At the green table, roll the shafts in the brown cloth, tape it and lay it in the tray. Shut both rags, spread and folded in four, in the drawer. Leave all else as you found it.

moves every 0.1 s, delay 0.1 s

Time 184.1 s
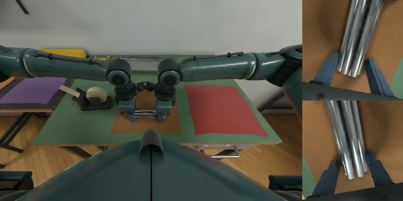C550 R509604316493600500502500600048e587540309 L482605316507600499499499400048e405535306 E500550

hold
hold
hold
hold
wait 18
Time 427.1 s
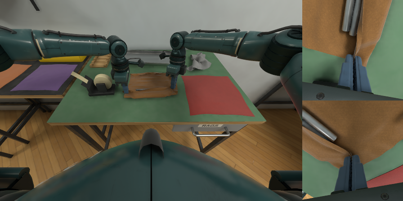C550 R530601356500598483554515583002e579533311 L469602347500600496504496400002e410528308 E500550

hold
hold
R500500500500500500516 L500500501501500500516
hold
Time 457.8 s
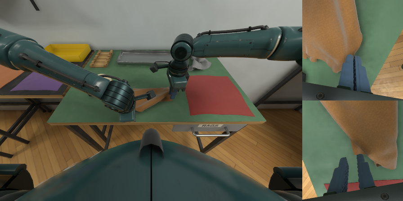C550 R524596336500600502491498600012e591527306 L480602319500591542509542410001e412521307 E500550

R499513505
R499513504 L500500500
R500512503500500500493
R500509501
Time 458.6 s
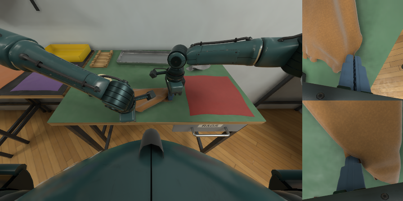C550 R524604339500600500491500600000e589532307 L480602319500591542509542410001e412522307 E500550

hold
hold
hold
hold
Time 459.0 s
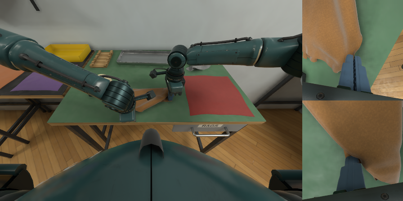C550 R524605339500600500491500600000e589532307 L480602319500591542509542410001e412522307 E500550

hold
R500501500
R500502500
R500502500
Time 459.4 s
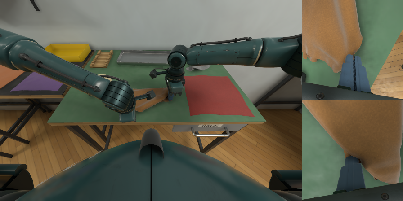C550 R524605339500600500491500600000e589532307 L480602319500591542509542410001e412522307 E500550

R500502500
R500502500
R500503500
hold
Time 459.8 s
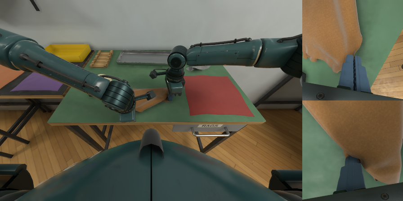C549 R524605339500600500491500600000e589532307 L480602319500591542509542410001e412522307 E500550

hold
hold
hold
hold
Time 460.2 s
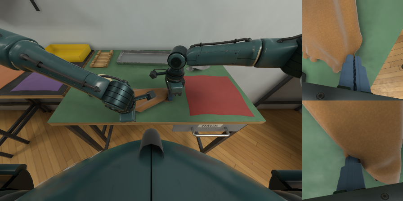C549 R524605339500600500491500600000e589532307 L480602319500591542509542410001e412522307 E500550

R501502498
R502502496
R503502493
R504502491
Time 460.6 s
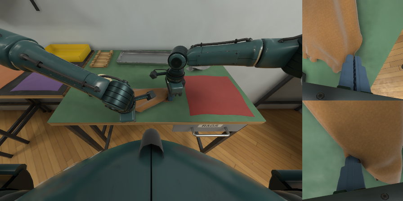C550 R524605338500600500491500600000e590532307 L480602319500591542509542410001e412522307 E500550

R504502491
R504502491
R504502491
R504502491
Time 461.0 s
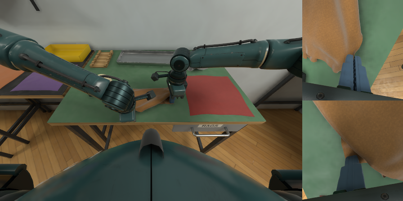C550 R526605334500600501491499600000e593532305 L480602319500591542509542410001e412522307 E500550

R504502491
R504502491
R504502491
R504502490
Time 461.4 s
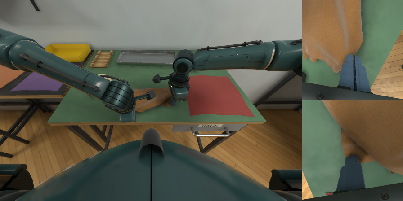C550 R527605331500600501491499600000e595531304 L480602319500591542509542410001e412522307 E500550

R505502490
R505502491
R503502493
R502502495
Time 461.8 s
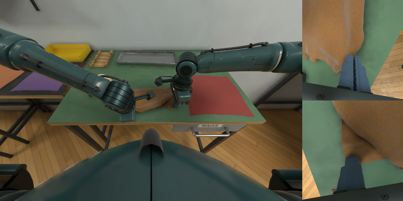C550 R529605327500600501491499600000e597531303 L480602319500591542509542410001e412522307 E500550

hold
R501502498
hold
hold
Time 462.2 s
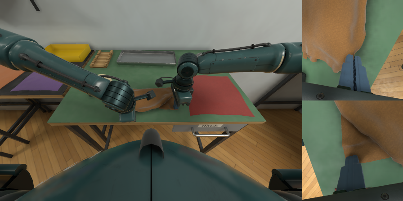C550 R529605326500600500491500600000e598531303 L480602319500591542509542410001e412522307 E500550

hold
hold
hold
hold
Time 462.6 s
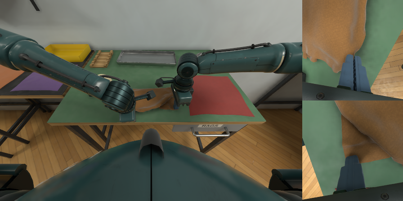C550 R529605326500600500491500600000e598531303 L480602319500591542509542410001e412522307 E500550

hold
hold
hold
hold
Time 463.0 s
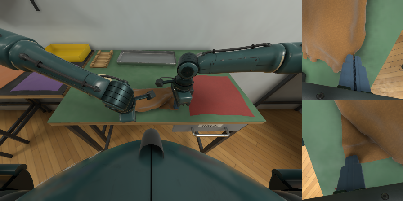C550 R529605326500600500491500600000e598531303 L480602319500591542509542410001e412522307 E500550

hold
hold
hold
hold
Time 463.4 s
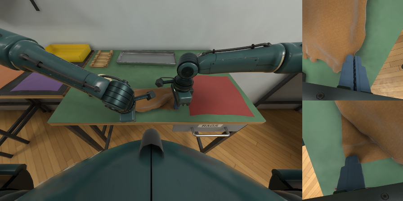C550 R529605326500600500491500600000e598531303 L480602319500591542509542410001e412522307 E500550

hold
hold
hold
hold
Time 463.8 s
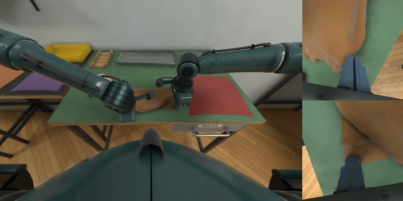C550 R529605326500600500491500600000e598531303 L480602319500591542509542410001e412522307 E500550

hold
hold
hold
hold
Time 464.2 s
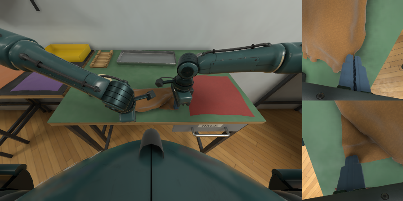C550 R529605326500600500491500600000e598531303 L480602319500591542509542410001e412522307 E500550

hold
hold
hold
hold
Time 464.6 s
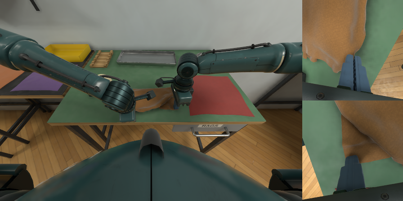C550 R529605326500600500491500600000e598531303 L480602319500591542509542410001e412522307 E500550

hold
hold
hold
hold
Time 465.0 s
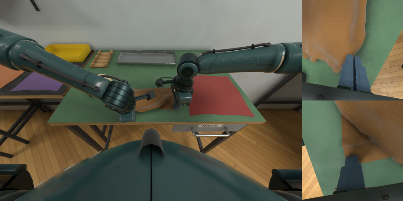C550 R529605326500600500491500600000e598531303 L480602319500591542509542410001e412522307 E500550

hold
hold
hold
hold
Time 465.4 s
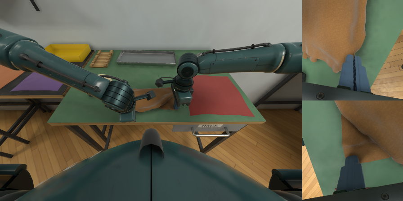C550 R529605326500600500491500600000e598531303 L480602319500591542509542410001e412522307 E500550

hold
hold
hold
hold
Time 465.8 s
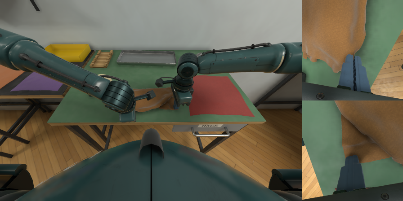C550 R529605326500600500491500600000e598531303 L480602319500591542509542410001e412522307 E500550

hold
hold
hold
hold
